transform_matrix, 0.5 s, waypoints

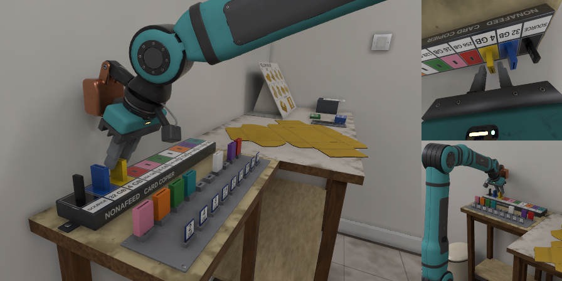R 775 131 73, 49 0 -87, 0 100 0, 25. Camera 415 482 258, 41 -87 -29, -90 -44 4
matrix: -0.869 -0.001 0.495 0.775 -0.001 1.000 0.001 0.131 -0.495 0.000 -0.869 0.073; gripper: 0.025

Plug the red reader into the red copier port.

matrix: -0.827 0.301 0.475 0.759 0.262 0.954 -0.147 0.097 -0.497 0.003 -0.868 0.108
